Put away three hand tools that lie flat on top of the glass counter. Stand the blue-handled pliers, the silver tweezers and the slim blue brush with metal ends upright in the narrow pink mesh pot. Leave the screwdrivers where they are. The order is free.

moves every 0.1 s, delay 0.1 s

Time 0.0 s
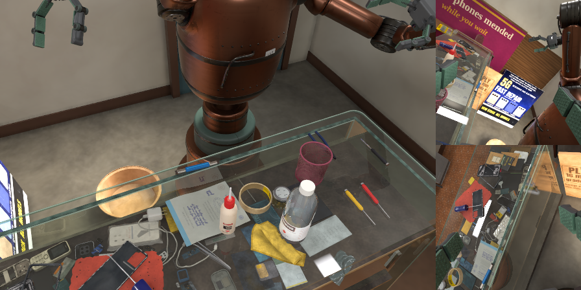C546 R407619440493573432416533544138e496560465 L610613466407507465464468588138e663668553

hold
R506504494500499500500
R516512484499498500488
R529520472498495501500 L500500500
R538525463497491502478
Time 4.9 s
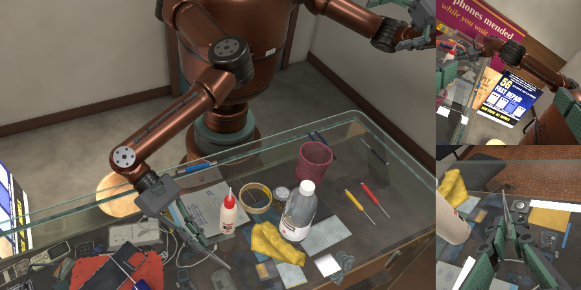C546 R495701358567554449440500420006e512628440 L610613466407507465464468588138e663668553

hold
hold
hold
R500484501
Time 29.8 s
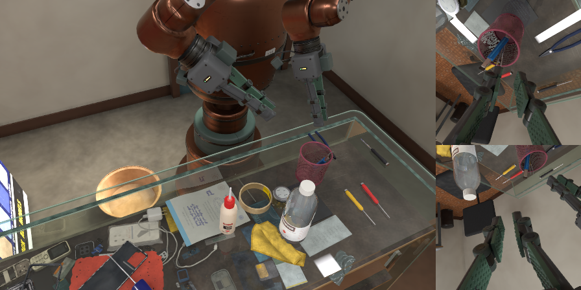C546 R529625395577563493509500600017e522569473 L572657429530590469549514586022e596560512

L500481518491482512503e519488523
L501484517491482512500e522491522
L501486517491482513505e520491522
L502488517491482512500e521493521
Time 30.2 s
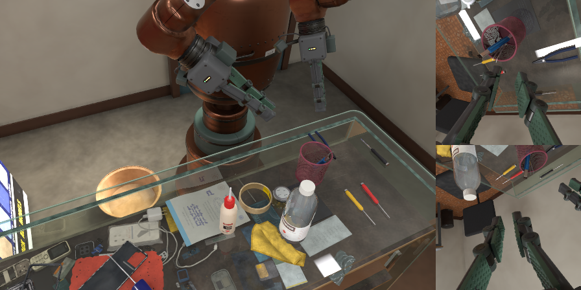C546 R529625395577563493509500600017e522569473 L572651435524590465527529592026e602555521

L502489517491482512503e521494521
L501490517490482512500e522496520
L503492517490482513503e522498520
L503493517491482513500e520497520
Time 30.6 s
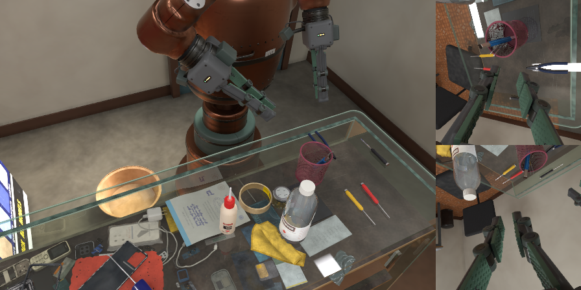C546 R529625395577563493509500600017e522569474 L573647440519589459502542591031e608552528

L503495517491482513500e518498519
L503496517491482512500e517498518
L503498517491482512505e519502516
L503500516491482512500e515500516
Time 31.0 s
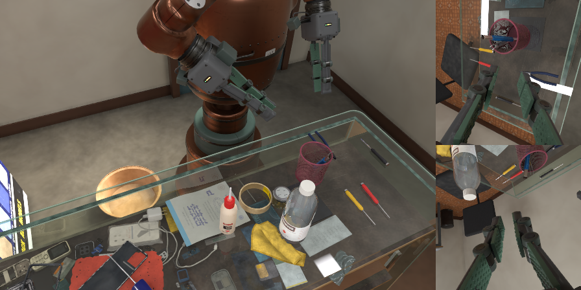C546 R529625395577563493509500600017e522569474 L574646446516587453477550583034e615551535

L504501516491482512504e511498516
L504503516490482512500e511500514
L503504516490481512503e511501512
L503507515490481513500e511503509
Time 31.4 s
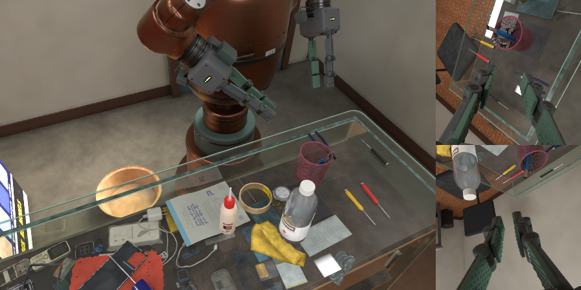C546 R529625395577563493509500600017e522569474 L575646451514583446453554570042e620551541

L504509514491481513500e511504506
L504510514491482513500e508503505
L504512514491482512505
L504514513491482512500
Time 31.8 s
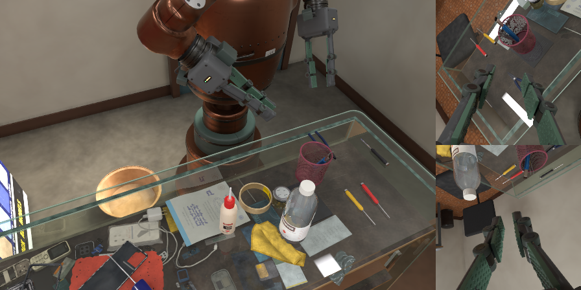C546 R529625395577563493509500600017e522569474 L577649456514579440432552551045e624552544

L504515512490482512504
L504518511490482512500
L504520511490482512500
L504522510491481513500
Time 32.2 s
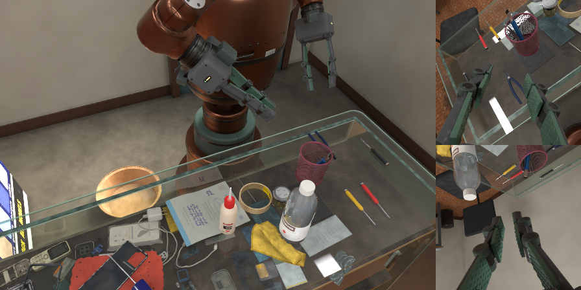C546 R529625395577563493509500600017e522569474 L578655460517573434416546530051e622551543

L504524509491481513505
L504527508491481513500e490510470
L504529507490482512500e488514463
L504531506490482512500e488519458
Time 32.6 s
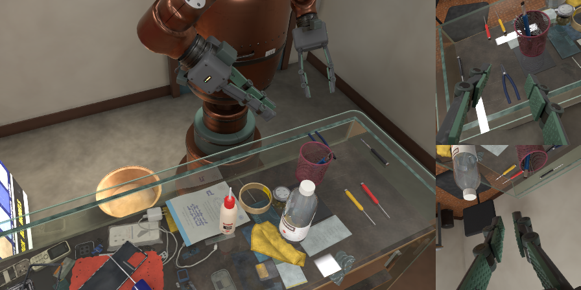C546 R529625395577563493509500600017e522569474 L580663463521569431406534506056e620554536

L503533505490482512500e489526453
L503536504490481513500e489534449
L503539503490481513500e489540447
L503541502490482512500e489546447
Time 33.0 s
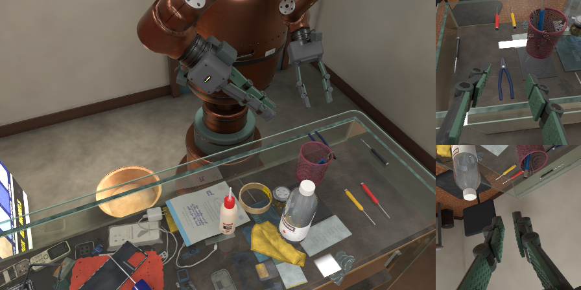C546 R529625395577563493509500600017e522569474 L581674464526564428404520482056e616561521

L502541501491483512500e490551451
L502538500492485510500e492549458
L501532499493487509500e494542467
L501521499
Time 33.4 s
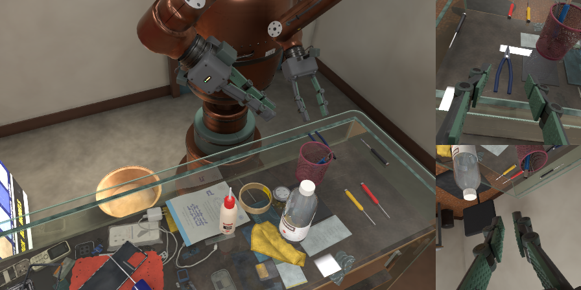C546 R529625395577563493509500600017e522569474 L582688464532560427407504463056e613577504

hold
hold
hold
L500500501
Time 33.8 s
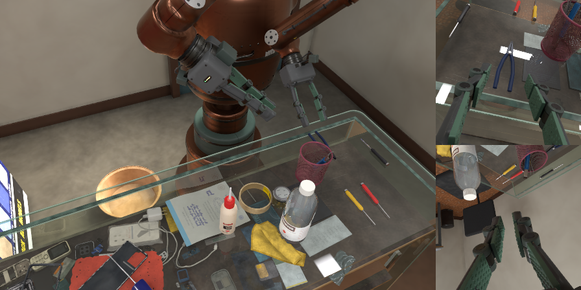C546 R529625395577563493509500600017e522569474 L582692464534559427409500458056e612584499

L500501500
L502506497
L504512493500500500497
L506516490
L506517489500500500496
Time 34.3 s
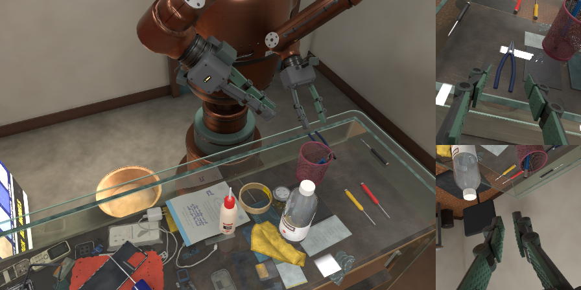C546 R529625395577563493509500600017e522569474 L583694463534560427409500458054e613586499

L504515491e500512494
L503514494e498511494
L502511497
L501508498
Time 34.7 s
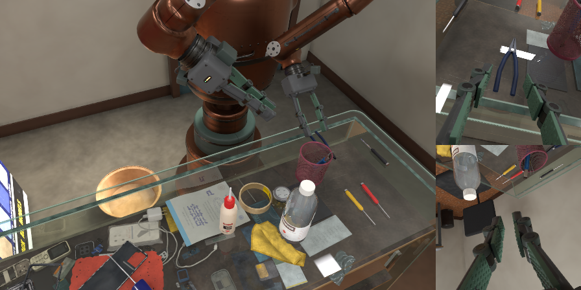C546 R529625395577563493509500600017e522569474 L584700460534559427409500458052e613590497

hold
L500502500
hold
L500500501500499500460
L500500501500499500460
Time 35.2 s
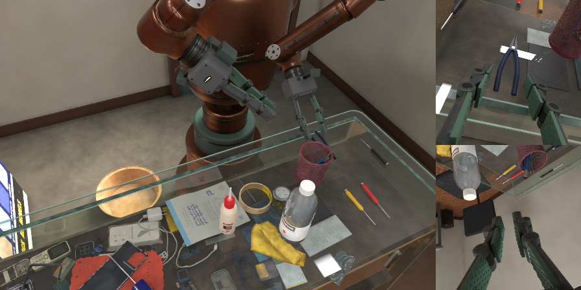C546 R529625395577563493509500600017e522569474 L584701459534559427409500458052e613592496

L500499500500500500460
L500499500500500500460
L500499500500500500460
hold
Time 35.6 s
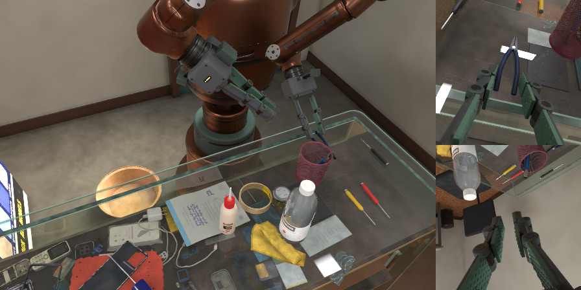C546 R529625395577563493509500600017e522569474 L584701459534560427409500458036e613592496

hold
hold
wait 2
L499485499
L499470497500499502500e506472518
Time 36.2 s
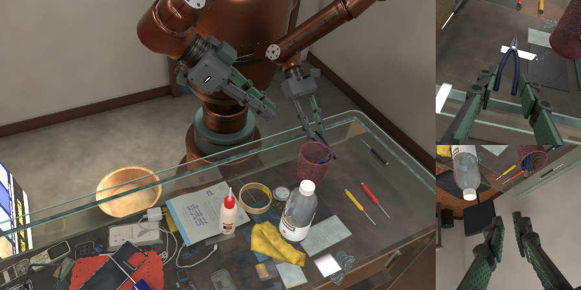C546 R529625395577563493509500600017e522569474 L584701459534560427410500457035e613592496

L498454492501495506500e515457531
L497449490503491511500e522455540
L496451486504487515500e526462541
L495455484505486517500e526471539
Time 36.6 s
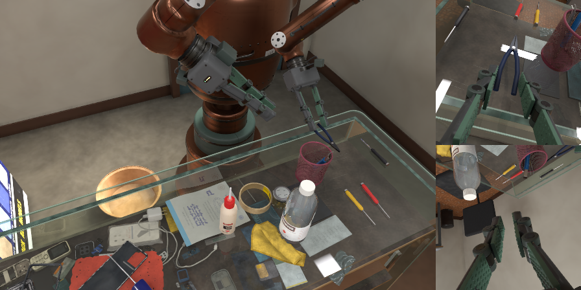C546 R529625395577563493509500600017e522569474 L584689457534562430412496453035e617581504

L494460482505485518500
L494462482505485518500
L493464481505485518500
L494466480505485518500
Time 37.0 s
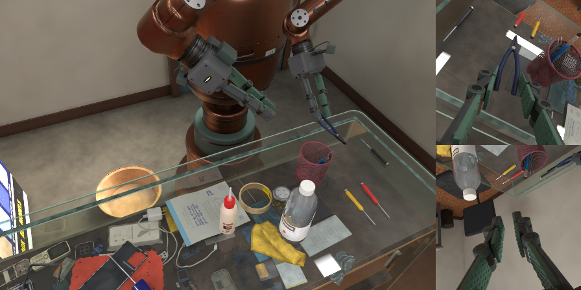C546 R529625395577563493509500600017e522569473 L582675452532573440423483438035e625573515

L493468479505485518500
L494469479505485518500e510503507
L493470479505485518500e507503504
L493471478505485518500e505504501
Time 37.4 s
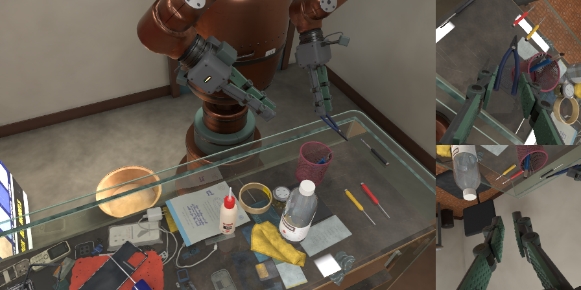C546 R529625395577563493509500600017e522569474 L580664445526583450441473424035e630573520

L493472478505485518500
L493474478505485517500
L493476478505485517500
L493477478505485517500
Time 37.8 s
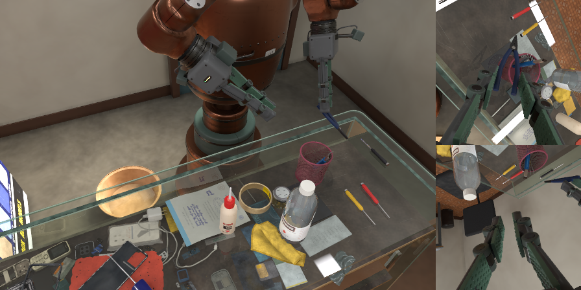C546 R529625395577563493509500600017e522569474 L578654437515590460462468413035e631575519

L493478478505485518500
L493480479505485518500
L493482480505485518500
L493484481505485517500
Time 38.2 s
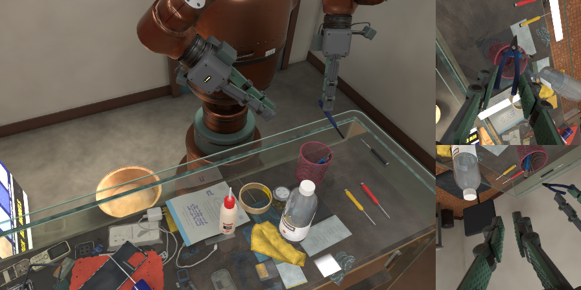C546 R529625395577563493509500600017e522569474 L575647430503595468485469406035e631579516

L494485482505485517500
L494487483505485517500
L495490485505485518500
L495492486505484518500
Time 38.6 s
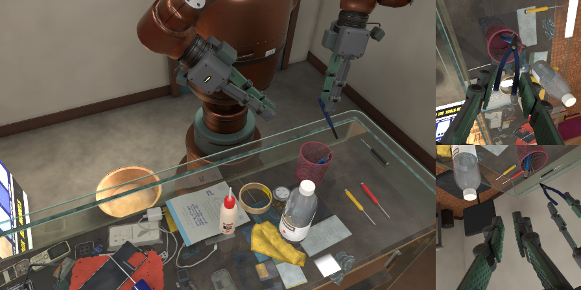C546 R529625395577563493509500600017e522569474 L573642424489596474507474404035e631583512

L496494487505484518500
L496496489505484517500
L496498491505485517500
L497501493505485517500
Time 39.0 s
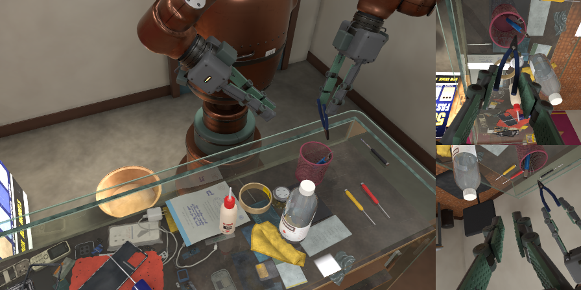C546 R529625395577563493509500600017e522569474 L571639419473593476530484406035e632588510

L498503495505486516500
L499504498504488514500
L499503500503492510500
hold
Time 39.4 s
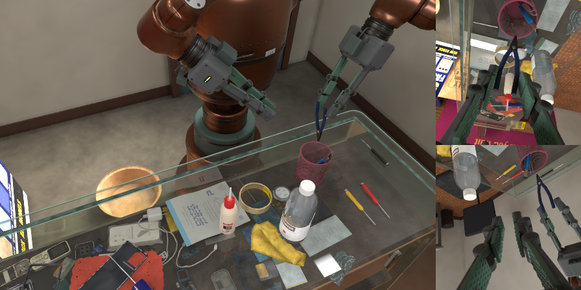C546 R529625395577563493509500600017e522569474 L571640417460589476547497412035e636593510

hold
hold
L500512499
L500524499
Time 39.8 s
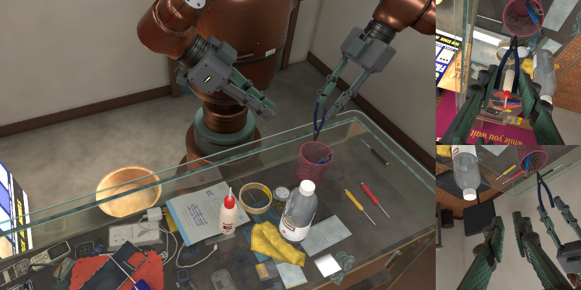C546 R529625395577563493509500600017e522569474 L570641417457587476550500413035e637594511

L500538499499500499500
L500543500
L500546500
L500547500
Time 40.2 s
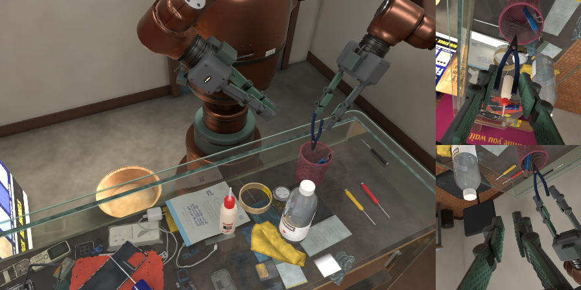C546 R529625395577563493509500600017e522569474 L570651416458587475550499413035e639599510

L500545500
L500541500
L500534500
L500528501
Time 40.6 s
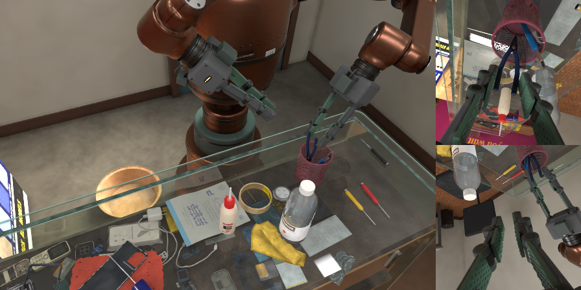C546 R529625395577563493509500600017e522569474 L571666416458587475550499413035e641606509

L499521501
L500516501
L500509500
L500504500
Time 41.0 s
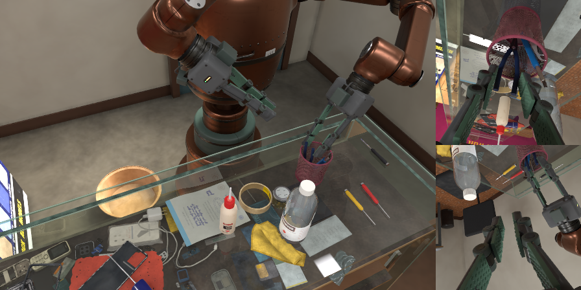C546 R529625395577563493509500600017e522569474 L570675416458587475550499413035e642610508

hold
hold
L500500501500500500510
L500500501500500500509
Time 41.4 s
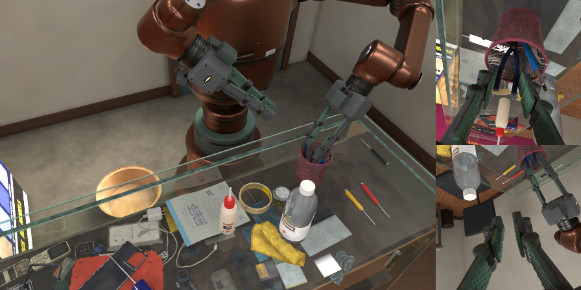C546 R529625395577563493509500600017e522569474 L570676416458587475550499413035e642610508

hold
hold
L501497501
L504483503500500501500
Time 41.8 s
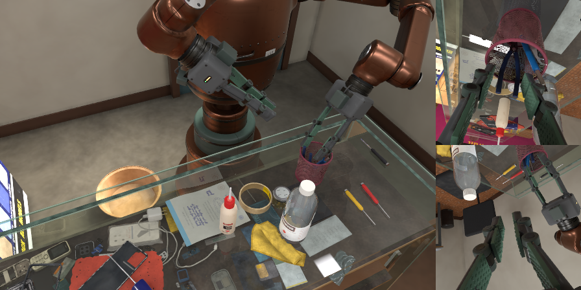C546 R529625395577563493509500600017e522569474 L571676416458587475550499413044e642610508

L509467505499500503503
L512452507495500508500
L514448509492500514518e527498531
L513451508490500517500
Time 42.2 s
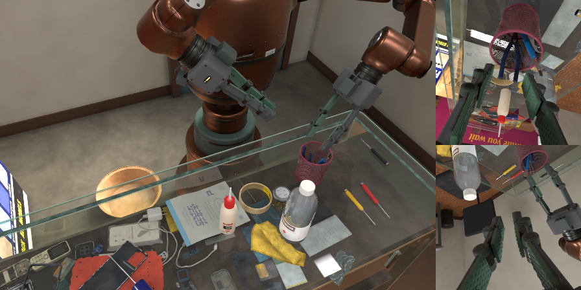C546 R529625395577563493509500600017e522569474 L573665418454584472550499413048e644608512

L513457507490500518526
L510462506490500517500
L508465505491500516518
L506471505492501514500
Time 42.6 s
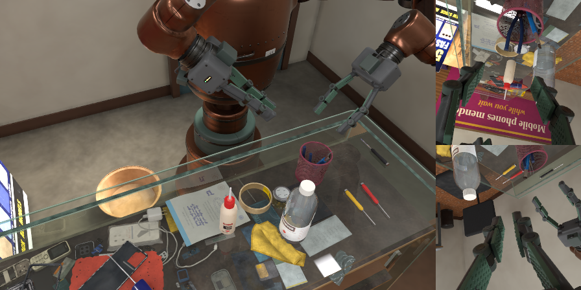C546 R529625395577563493509500600017e522569473 L577651420438569463550499414079e654610523

L505477503493501511500
L503487502496500507500
L502493501498500504500
hold
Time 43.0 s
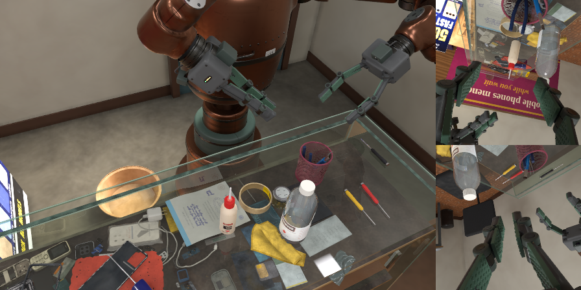C546 R529625395577563493509500600017e522569474 L579643421431559459550499414085e659615528

hold
hold
hold
L499500500
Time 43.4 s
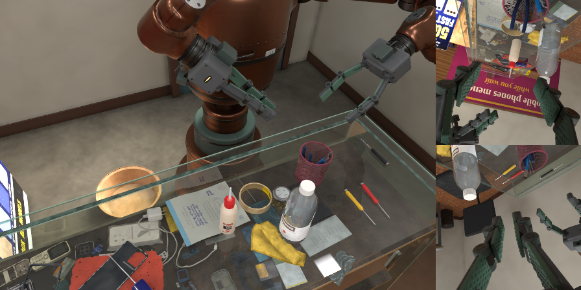C546 R529625395577563493509500600017e522569474 L579643421430558459550499413085e659616529

hold
hold
hold
hold
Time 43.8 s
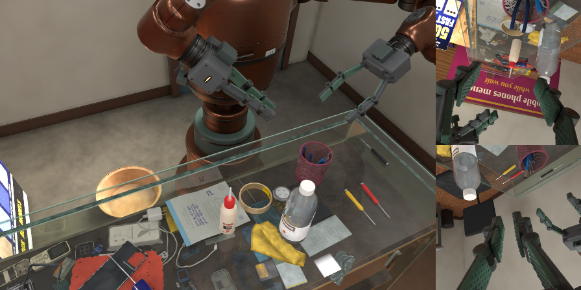C546 R529625395577563493509500600017e522569474 L579643421430558459550499413085e659616529

hold
hold
hold
hold
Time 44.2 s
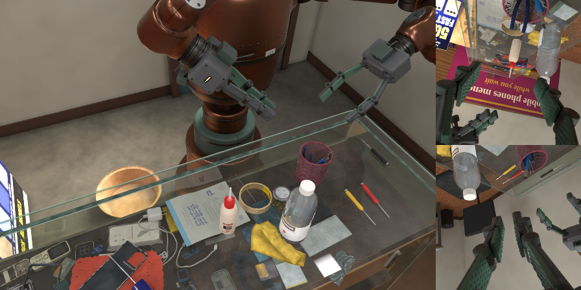C546 R529625395577563493509500600017e522569474 L579643421430558459550499413085e659616529

done
